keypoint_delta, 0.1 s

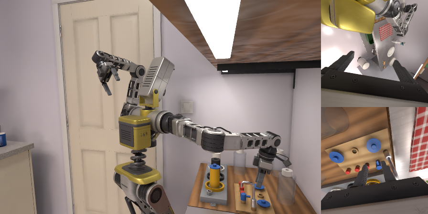R 438 470 924, -19 98 8, -36 1 -93, 38. L -249 28 1130, 45 76 -46, 51 -64 -57, 110. Base. Camera 586, 0 12 99, 100 2 0

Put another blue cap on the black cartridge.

R514531489504501496509500494 L500500500 B500500500
